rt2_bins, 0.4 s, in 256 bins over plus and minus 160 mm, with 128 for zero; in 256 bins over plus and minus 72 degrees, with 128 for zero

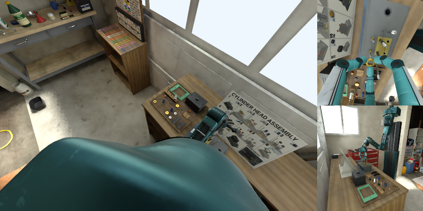R 464 -110 1015, 0 1 -100, -80 61 0, 21, tips 0 -18 152, 17 10 152, -16 9 152. Base. Head 30 59. Camera 88 34 1716, 44 25 -86, 50 -86 0

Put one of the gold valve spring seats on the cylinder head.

0 128 128 123 128 128 128 244 128 128 128 128 128 128 128 128 128 128 128 128 128 128
